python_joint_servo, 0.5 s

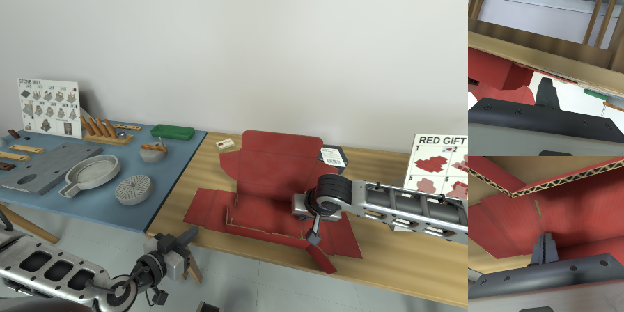R joints 72 41 -97 113 54 -75 78, 422 -133 792, 27 0 -96, -2 100 0, 2. L joints 35 68 -112 133 -59 -65 118, 300 187 785, 87 -27 -41, 25 96 -12, 0. Torso joints 377. Base. Camera 121 20 1260, 74 18 -64, 24 -97 0
right.servo_j([1.255, 0.708, -1.684, 1.972, 0.945, -1.315, 1.356])
right.gripper.move(0.002)
left.servo_j([0.613, 1.183, -1.962, 2.323, -1.022, -1.140, 2.057])
left.gripper.move(0.000)
torso.move(0.377)
base.move(0.000, 0.000, 0.000)

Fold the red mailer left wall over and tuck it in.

right.servo_j([1.213, 0.791, -1.657, 1.975, 0.981, -1.171, 1.288])
right.gripper.move(0.000)
left.servo_j([0.588, 1.138, -1.953, 2.324, -1.004, -1.201, 2.029])
